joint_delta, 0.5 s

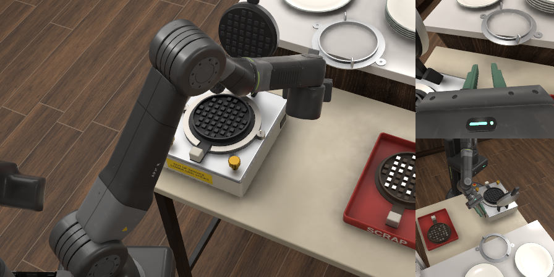R joints 50 48 73 70 36 85, 571 -449 919, 81 -10 -58, -12 -99 0, 26. Torso joints 423. Base. Camera -493 -367 2047, 61 11 -78, 6 -99 -9

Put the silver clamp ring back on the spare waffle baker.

R514637221369627634500 B500500500
